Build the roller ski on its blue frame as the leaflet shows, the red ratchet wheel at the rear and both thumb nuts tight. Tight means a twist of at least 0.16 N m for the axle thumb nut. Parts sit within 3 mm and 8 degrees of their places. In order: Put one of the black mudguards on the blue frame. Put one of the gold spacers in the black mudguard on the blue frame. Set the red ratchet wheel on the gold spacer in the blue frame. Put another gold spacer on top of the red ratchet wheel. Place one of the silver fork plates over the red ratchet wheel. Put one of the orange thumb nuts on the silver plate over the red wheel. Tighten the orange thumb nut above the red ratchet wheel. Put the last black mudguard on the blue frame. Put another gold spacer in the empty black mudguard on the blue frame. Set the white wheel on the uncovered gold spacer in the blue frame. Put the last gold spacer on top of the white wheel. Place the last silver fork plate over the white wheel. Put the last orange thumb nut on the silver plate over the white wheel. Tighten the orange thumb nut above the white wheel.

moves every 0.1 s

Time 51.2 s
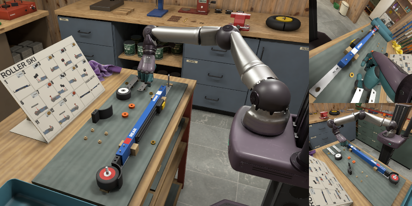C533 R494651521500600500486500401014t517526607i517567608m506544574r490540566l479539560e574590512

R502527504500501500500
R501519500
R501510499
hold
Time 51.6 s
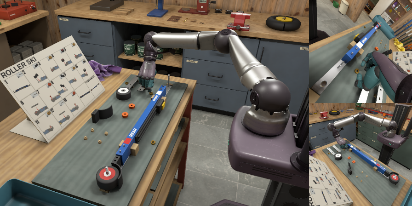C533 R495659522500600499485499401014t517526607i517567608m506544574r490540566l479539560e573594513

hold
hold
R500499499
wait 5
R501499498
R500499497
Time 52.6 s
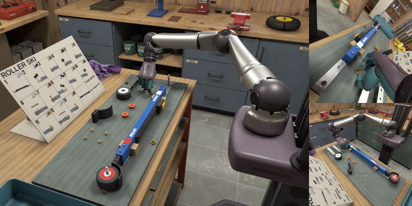C533 R495659522500600500485500401014t517526607i517567608m506544574r490540566l479539560e573594513

hold
hold
hold
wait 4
R501503499
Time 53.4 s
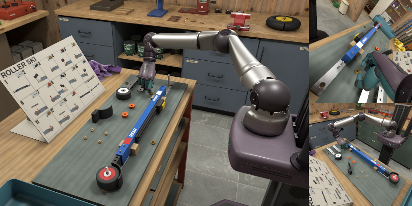C533 R494659522500600500485500401014t517526607i517567608m506544574r490540566l479539560e573594513

R501506499501500500500
R501512499
R501515499
R501514499
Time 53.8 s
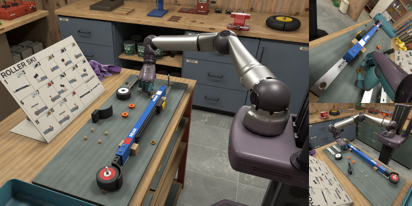C533 R495663522500600500485500401014t517526607i517567608m506544574r490540566l479539560e573595513

R501510499
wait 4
Ri500501501
hold
Rt501500500
hold
hold
Rt500505500i500496501
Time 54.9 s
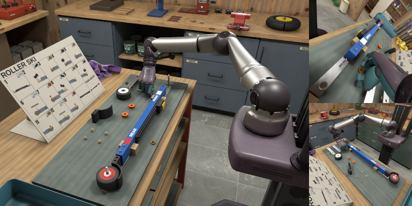C533 R495665522500600500485500401014t518526607i517567607m506544574r490540566l479539560e573596513

hold
Ri500495501
Ri501495500
Rt500502500i501495500
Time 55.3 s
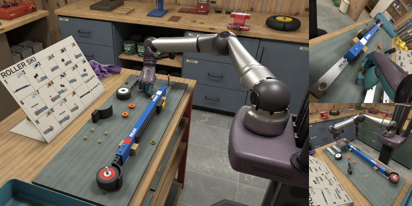C533 R495665522500600500485500401007t517531607i518562608m506544574r490540566l479539560e573596513

Rt500498500i501495500
Ri499500500
Rt500501499i500499499m500500499r500500499l500500499
Rt500505497i500497498m500500497r500500497l501500497
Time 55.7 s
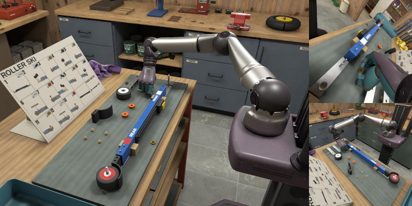C533 R495665522500600500485500401007t517530606i518560607m506544574r490540566l479539560e573596513

Rt501506498i501495498
Rm500500497r500500497
R500498499t500505499i501494498m500500497r500500497l501500497
R500494499t500505498i501493498m500500497
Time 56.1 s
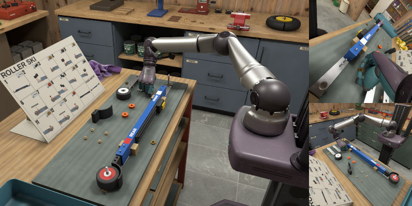C533 R495665522500600500485500401005t518532606i518560607m506544570r490540562l479539556e573596513

R500484496m500500497r500500497
R499474490i501493497m500500497r500500497l500500498e504489499
R496470476
R492472461m500500497r500501497l500500498
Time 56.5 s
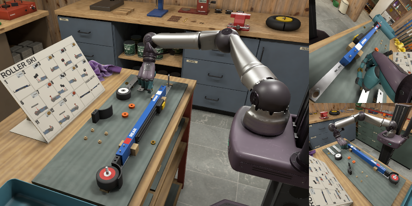C533 R494658520500600500485500401004t518532607i518560608m506544567r490540559l479539554e574593513

R488479445
R486485435
R485490430t500505497m500501498r499501499l500501499e498488497
R484492428
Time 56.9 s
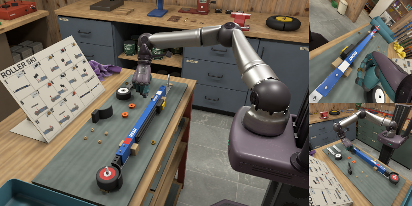C533 R489652497500600501485501401005t518532607i518560608m506544564r490541557l479540552e575586511

R484492427
R484492427r500501499l500501499
R485492427
R485492428
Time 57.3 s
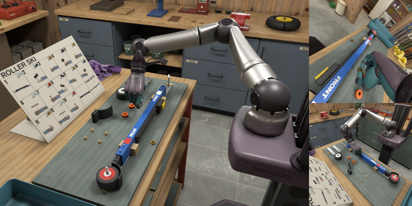C533 R483650474500600501485501401005t518532607i518560608m506545563r490542556l478541551e571582509

R485492428e476489489
R484492428e472492488
R485492428
R485492428
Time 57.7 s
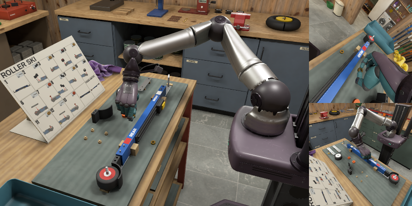C533 R478648450500600501485501401005t518532607i518560608m506545563r490542556l478541551e562578505

R485492428
R485492428
R485492429
R485492429e461493471
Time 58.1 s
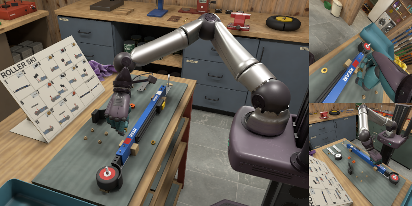C533 R473646429500600501485501401005t518532607i518560608m506545563r490542556l478541551e550574497

R485492428
R485492428
R485492429
R485493431i502492496r500501499l500501500
